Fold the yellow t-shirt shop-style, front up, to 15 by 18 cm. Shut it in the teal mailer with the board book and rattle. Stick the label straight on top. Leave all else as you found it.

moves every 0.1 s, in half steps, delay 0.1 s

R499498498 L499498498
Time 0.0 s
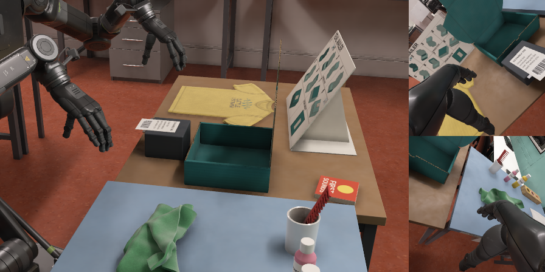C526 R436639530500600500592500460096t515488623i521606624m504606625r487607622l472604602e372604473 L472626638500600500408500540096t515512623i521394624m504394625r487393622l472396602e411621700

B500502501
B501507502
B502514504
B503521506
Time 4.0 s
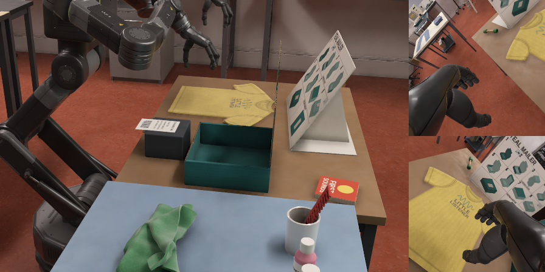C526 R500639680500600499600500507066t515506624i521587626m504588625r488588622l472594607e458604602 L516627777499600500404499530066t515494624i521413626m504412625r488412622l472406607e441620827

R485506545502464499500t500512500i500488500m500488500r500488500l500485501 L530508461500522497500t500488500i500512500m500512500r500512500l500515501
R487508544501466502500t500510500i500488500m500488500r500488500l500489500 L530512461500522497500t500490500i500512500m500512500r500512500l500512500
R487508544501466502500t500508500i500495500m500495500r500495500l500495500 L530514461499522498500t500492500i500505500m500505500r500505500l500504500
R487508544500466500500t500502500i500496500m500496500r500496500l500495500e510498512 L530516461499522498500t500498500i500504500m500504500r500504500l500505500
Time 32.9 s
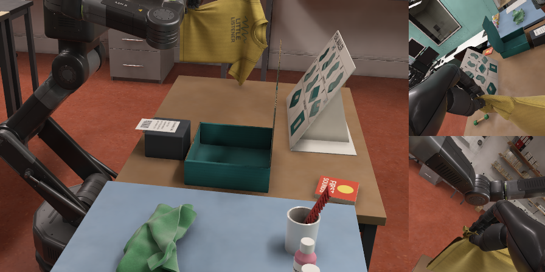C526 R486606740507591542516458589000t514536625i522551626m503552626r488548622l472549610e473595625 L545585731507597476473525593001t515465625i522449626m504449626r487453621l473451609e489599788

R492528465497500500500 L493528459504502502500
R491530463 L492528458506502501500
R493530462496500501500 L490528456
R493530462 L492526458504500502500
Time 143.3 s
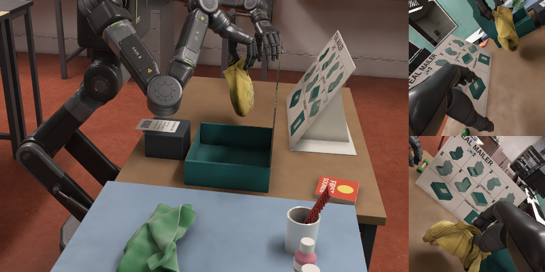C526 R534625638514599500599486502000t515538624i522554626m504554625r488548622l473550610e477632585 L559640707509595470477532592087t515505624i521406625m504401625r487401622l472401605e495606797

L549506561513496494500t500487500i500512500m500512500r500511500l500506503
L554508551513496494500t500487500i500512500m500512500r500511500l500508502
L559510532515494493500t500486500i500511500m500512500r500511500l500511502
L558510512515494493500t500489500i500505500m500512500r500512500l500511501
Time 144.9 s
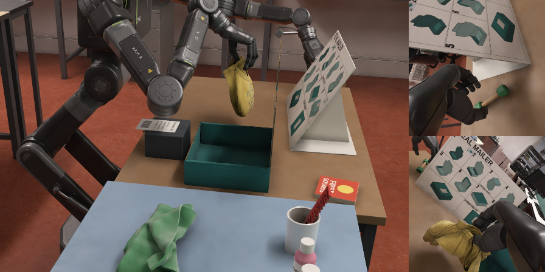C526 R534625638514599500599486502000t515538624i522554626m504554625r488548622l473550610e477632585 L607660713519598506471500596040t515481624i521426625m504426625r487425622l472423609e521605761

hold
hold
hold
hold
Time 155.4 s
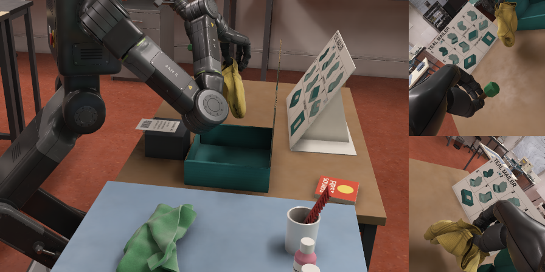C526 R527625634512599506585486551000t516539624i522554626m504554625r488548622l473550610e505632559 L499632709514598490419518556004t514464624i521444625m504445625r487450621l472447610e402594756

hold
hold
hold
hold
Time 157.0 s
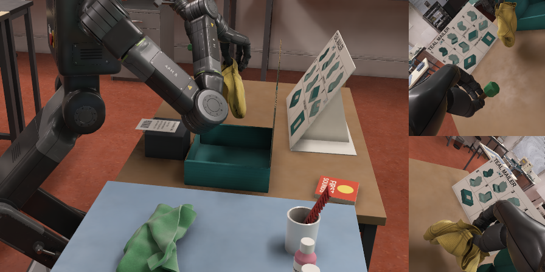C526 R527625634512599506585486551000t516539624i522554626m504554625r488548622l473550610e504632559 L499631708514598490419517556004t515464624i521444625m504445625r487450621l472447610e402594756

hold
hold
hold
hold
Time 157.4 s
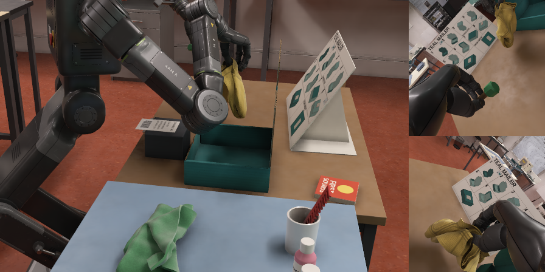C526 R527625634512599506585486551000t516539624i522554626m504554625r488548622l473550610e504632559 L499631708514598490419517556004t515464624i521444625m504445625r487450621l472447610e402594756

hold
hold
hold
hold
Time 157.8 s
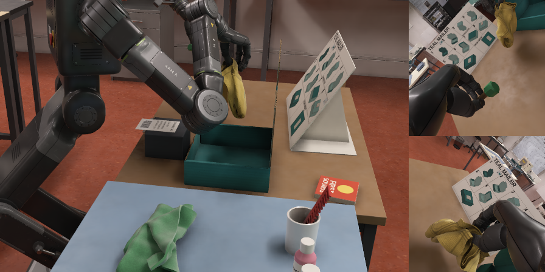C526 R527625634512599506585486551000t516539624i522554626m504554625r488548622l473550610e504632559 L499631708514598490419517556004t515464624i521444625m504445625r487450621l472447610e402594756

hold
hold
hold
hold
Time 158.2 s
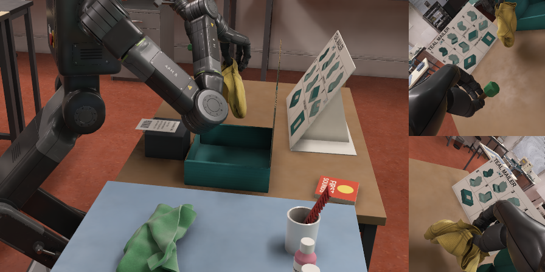C526 R527625634512599506585486551000t516539624i522554626m504554625r488548622l473550610e504632559 L499631708514598490419517556004t515464624i521444625m504445625r487450621l472447610e402594756

hold
hold
R501490492500494500500 L501498494
R502480486498488501500 L500498490
R502472478497482500500e516472469 L500498484
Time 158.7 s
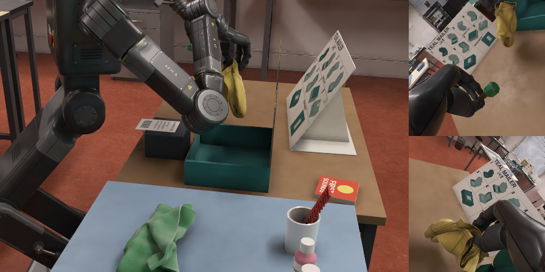C526 R528624633512599507584487553000t516539624i522554626m504554625r488548622l473550610e505632558 L499631708514598490419518556004t515464624i521444625m504445625r487450621l472447610e402594756

R505468471497478500500e521458452 L499496480
R505468465496472501500e514460447 L501496476
R506470462497470503500 L501496473502500499500
R505476458496470501500 L500498474t504487496
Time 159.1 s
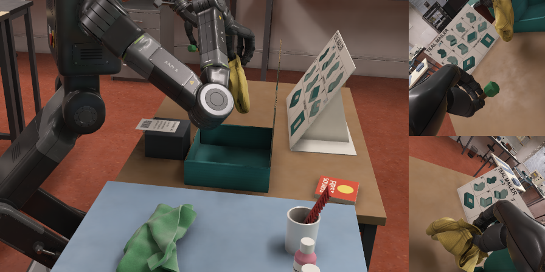C526 R528618628511599505573489567000t516539624i522554626m504553625r488548622l473550610e508625550 L499631704514598490419517556004t515464624i521444625m504445625r487450621l472447610e403595756

R503484456496470501500 L500498474
R502488455496470501500 L501498476
R502490452497470500500 L501496476
R501490448497470500500 L500498474
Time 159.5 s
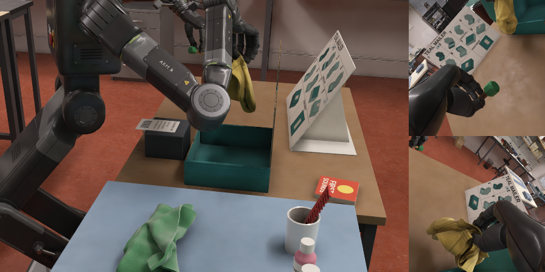C526 R529615619509599505557491582000t516539624i522554626m504553625r488548622l473550610e506621540 L499631699515598490419517556004t516464624i521444625m504445625r487450621l472447610e406596755

R501492448496470501500 L500498474
R501494448496470501500 L500498472
R500496449496470501500 L502496470
R500496449496472498500t500510497 L502498468
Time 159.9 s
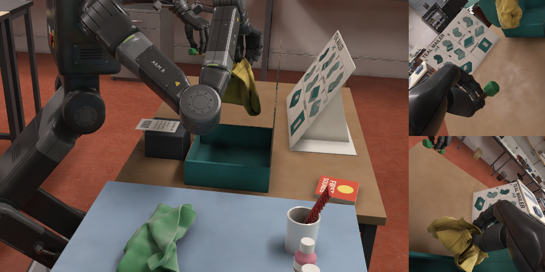C526 R530614607508600504535494593000t516539624i522554626m504553625r488548622l473550610e500618527 L500631693515598490419518556004t516464624i521444625m504445625r487450621l472447610e410598755

R501498448496474498500 L502498465
R502504445496476498500 L500496459
R502510442494478499500 L501496453
R502516445494480499500 L501496450
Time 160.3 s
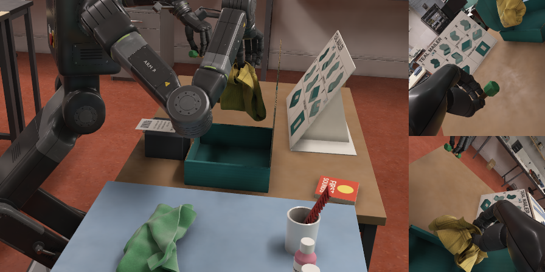C526 R530614597509600503520496598000t516539624i522554626m504553625r488548622l473550610e496616520 L500631686514598490419517556004t516464624i521444625m504445625r487450621l472447610e414600754

R501518450496480498500 L501498448
R500518464496480498500 L503498449
R501520479496482498500 L501498450
R501522492 L501496450
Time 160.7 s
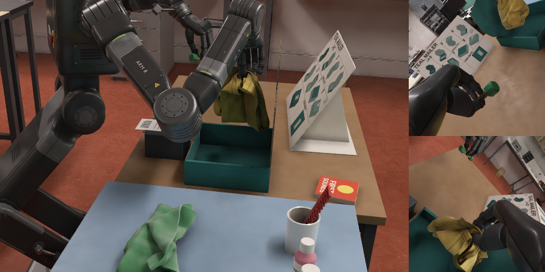C526 R531618587510599501506498600000t516539624i522554626m504553625r488548622l473550610e490615514 L501631675515598490419518556004t516464624i521444625m504445625r487450621l472447610e422604751

R502526499497496500500e491514502 L501498450
R500528503e491518505 L502498452t502487496i499511496m501501500
R500528503 L502496452
R499530506 L502496452
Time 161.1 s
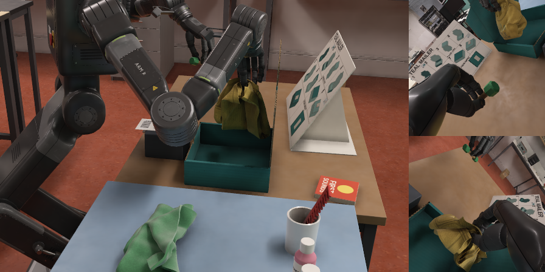C526 R531624587510599500503500600000t516539624i522554626m504553625r488548622l473550610e488618514 L502630665515598490419517556004t515464624i521444625m504445625r487450621l472447610e432608747

R499530506 L501496453
R500530510 L500498456e542506476
R500528513 L500498459
R500524513 L501498466
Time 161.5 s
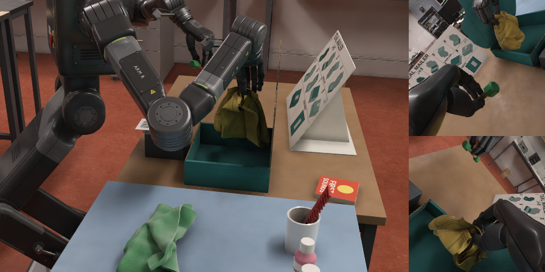C526 R531631588510599500503500600000t516539624i522554626m504553625r488548622l473550610e485621514 L502630655514598491419517556004t515464624i521444626m505445626r487450621l472447610e441610741

R499516511 L501498476
L498498488
hold
R498498501
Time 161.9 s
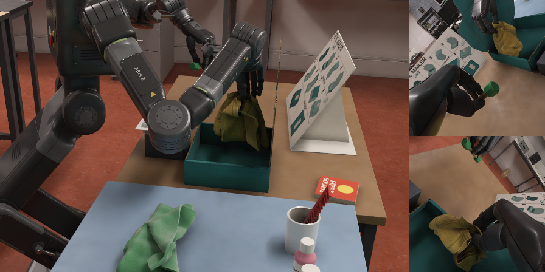C526 R532634590510599500503500600000t516539624i522554626m504553625r488548622l473550610e485623515 L502630650514598490419517556004t515464624i521444626m505445626r487450621l472447610e446611738

hold
R498498501
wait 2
R498496504 L499500506
hold
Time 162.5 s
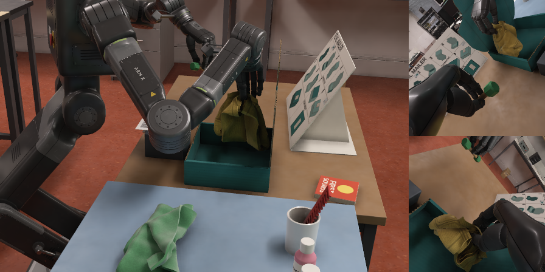C526 R531634590510599500503500600000t516539624i522554626m504553625r488548622l473550610e485623515 L502630650515598490419517556004t515464624i521444626m505445626r487450621l472447610e446611738

R498498504
hold
hold
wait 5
R498504501500502500500
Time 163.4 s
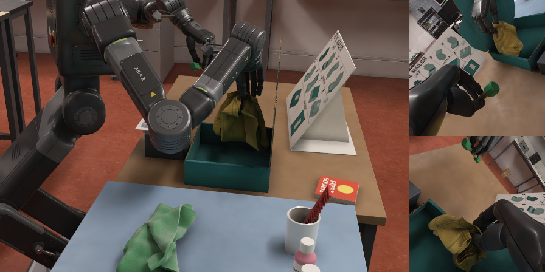C526 R531634590510599500503500600000t516539624i522554626m504553625r488548622l473550610e485623515 L503630651515598490419517556004t515464624i521444626m505445626r487450621l472447610e446611738

R498510501503502500500
R497518497
R498522494504502499500
R497522490504504499500
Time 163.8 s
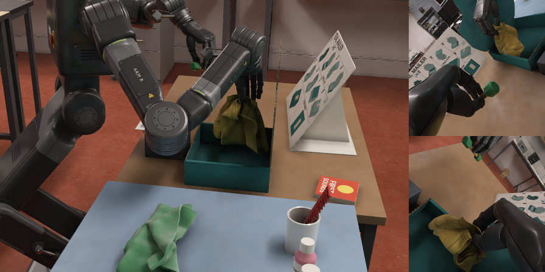C526 R531637590510599502504498600000t516539624i522554626m504553625r488548622l473550610e483624515 L503630651515598490419517556004t515464624i521444626m505445626r487450621l472447610e446611738

R496520488504504499500 Lm500502499
R493516482504502499500
R494512477506502498500
R493512472506502501500
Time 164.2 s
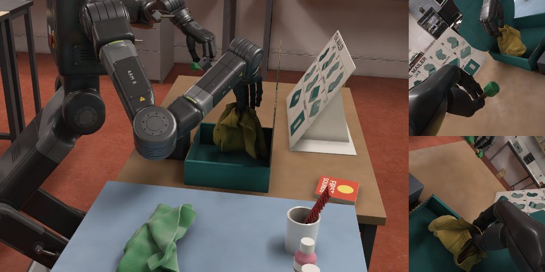C526 R531641586511599505506494600000t516539624i522554626m504553625r488548622l473550610e477626512 L503630651515598490419517556004t515464624i521444626m505445625r487450621l472447610e446611738

R493512469506504501500
R493512469504504499500
R493514472504502499500
R493516475506502501500
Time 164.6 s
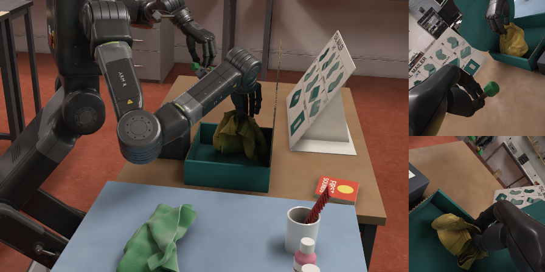C526 R530644580511599509508490599000t516539624i522554626m504553625r488548622l473550610e469627509 L502630651515598490419517556004t515464624i521444626m505445625r487450621l472447610e446611738

R494516477506502501500
R494518477504502499500
R495518478504502499500
R495520478504504499500
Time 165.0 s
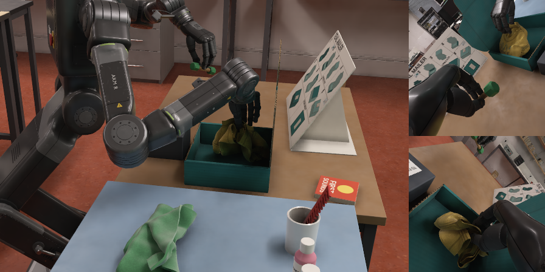C526 R528648575512598513510486599000t516539624i522554626m504553625r488548622l473550610e462629509 L502630651515598490419517556004t515464624i521444626m505445625r487450621l472447610e446611738

R495520478
R495520478503502500500
R494520479503502500500
R495522481503502500500
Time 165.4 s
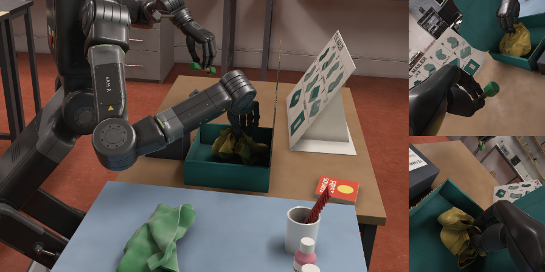C526 R528653570512598516512483598000t516539624i522554626m504553625r488548622l473550610e456631509 L502630651515598490419517556004t515464624i521444626m505445625r487450621l472447610e446611738

R495522481503504500500
R496522483504504502500
R496522483
R496522483501502502500
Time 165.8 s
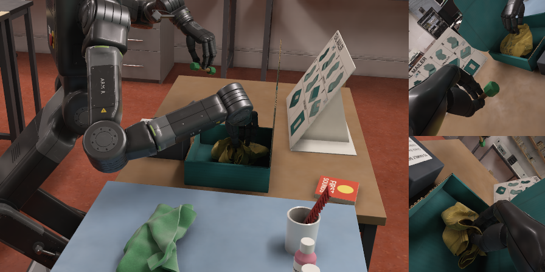C526 R527658565512598518514480597000t516539624i522554626m504553625r488548622l473550610e450634510 L502630651515598490419517556004t515464624i521444626m505445625r487450621l472447610e446611738

R496524483501502502500
R497522484501500502500
R497520487500500503500
R498516491
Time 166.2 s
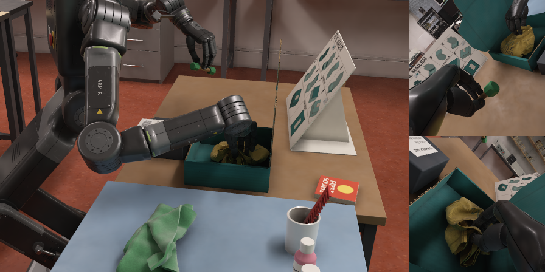C526 R526663562511597519515479597000t516539624i522554626m504553625r488548622l473550610e448635511 L502630651515598490419517556004t515464624i521444626m505445625r487450621l472447610e446611738

R498512494
hold
R500500500
hold
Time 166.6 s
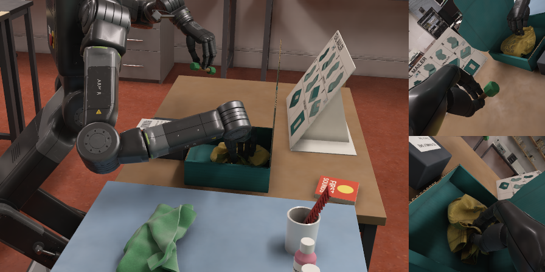C526 R526665561510598519515479597000t516539624i522554626m504553625r488548622l473550610e447635511 L502630651515598490419517556004t515464624i521444626m505445625r487450621l472447610e446611738

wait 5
R501498502
hold
hold
hold
Rt500508497i499494498m500499500r500501500l499501500
Rt500500499i499502499m500505500r499508500l500505500
Rt499491500i499510500m500512501r500515500l499514501
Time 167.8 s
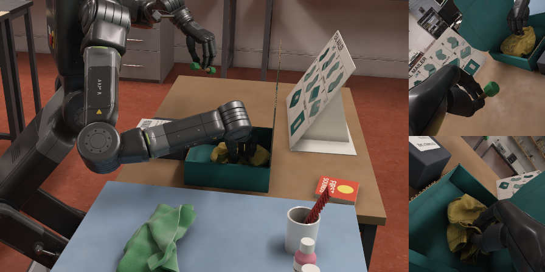C526 R526665561510598519515480597000t516539624i521554626m504554625r488549622l472551610e448635511 L502630651515598490419517556004t515464624i521444626m505445625r487450621l472447610e446611738

Rt499488501i500512500m500513501r500517500l500516500
Rt499487501i500512500l500511500
Rt500493500i500506500m500504500r500507500l501506499
Rt500498500i500502500l501504499
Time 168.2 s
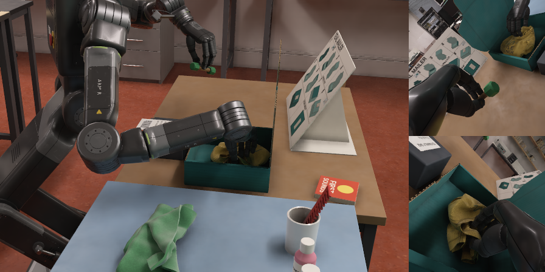C526 R526665561510598519515480597025t515527625i521567625m504567626r488566622l472566610e448635511 L502630651515598490419517556004t515464624i521444626m505445625r487450621l472447610e446611738

hold
hold
Rl500501500
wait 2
R497494497498498501500
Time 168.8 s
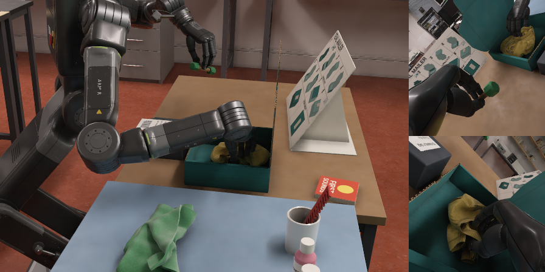C526 R526665561510598519515480597026t515526625i521568625m504567625r487568622l473570609e448635511 L502630651515598490419517556004t515464624i521444626m505445625r487450621l472447610e446611738

R497488490
R497480484496500501500
R497474484493502501500
R496468485491502502500
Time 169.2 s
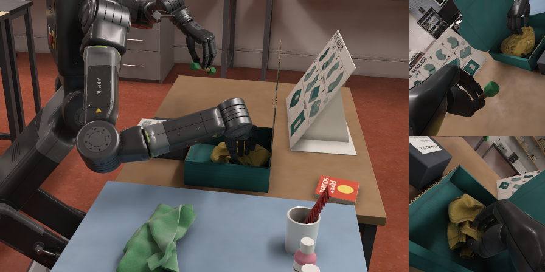C526 R526662558510598517515482597026t515526625i521568625m504567625r487568622l473570609e448633510 L502630651515598490419517556004t515464624i521444626m505445625r487450621l472447610e446611738

R494462487490502503500
R493458488491504502500
R494458492493506501500
R492460493494506502500
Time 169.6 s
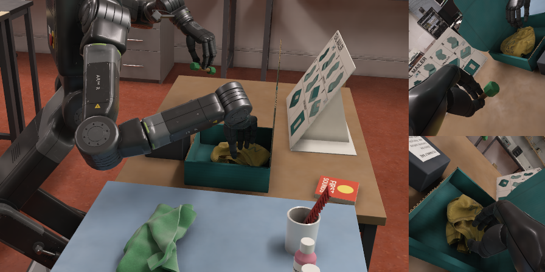C526 R525655555509599511518488598026t515526625i521568625m504567625r487568622l473570609e448629506 L502630651515598490419517556004t515464624i521444626m505445625r487450621l472447610e446611738

R492458493496504501500
R493458495497504500500
R493458495496506501500
R493460498497506503500
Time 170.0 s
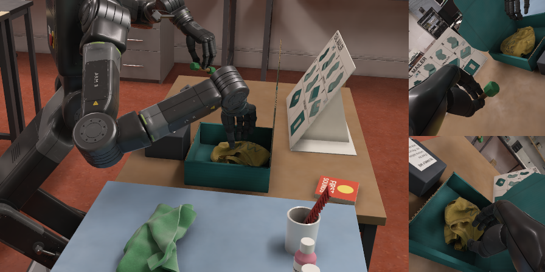C526 R523647553509599508521491597026t515526625i521568625m504567625r487568622l473570609e448627504 L502630651515598490419517556004t515464624i521444626m505445625r487450621l472447610e446611738

R493464498498504501500
R494472499498504501500
R496478501
R497486503
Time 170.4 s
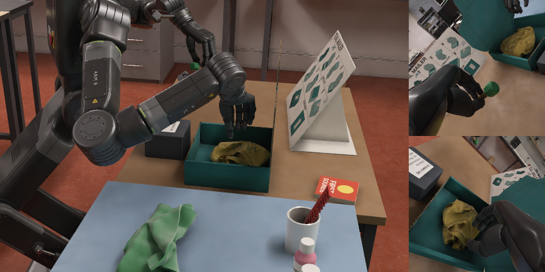C526 R522640552508600506525492597026t515526625i521568625m504567625r487568622l473570609e449625503 L502630651515598490419517556004t515464624i521444626m505445625r487450621l472447610e446611738

hold
hold
hold
Rt501491500i500504500m500502499r501503500l500505500 Lt504488496m499502499
Rt503488501i499505500m500505501r501505501
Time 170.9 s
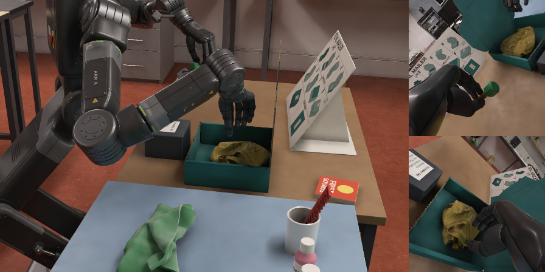C526 R522639552508600506525493597026t515526625i521568625m504567625r487568622l473570609e450624503 L502630651515598490419517556004t515464624i521444626m505445625r487450621l472447610e446611738

Rt503487502i499505501r501505501
Rt502490501i500505501m501505502r500505501l501505500
Rt500491500i501505500m501505501r500505501l501505500
Rt499490499i501505500m500505501r500505501l501505500
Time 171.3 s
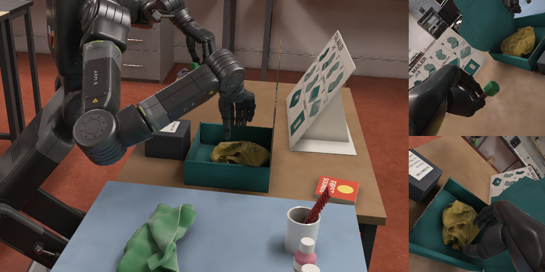C526 R522639552508600506525493597047t518512626i520574626m505573627r488574623l473576609e450624503 L502630651515598490419517556004t516464624i521444626m503446625r487450621l472447610e446611738

Rt499492500i500505500m500505501r500505501l501505499
Ri500505500m500505501r500505500l501505499
Rt500496500i500505500m500505501r499505500l500505499 Lt502488496
Rt500494500i500505500m500505501r499505500l499504499
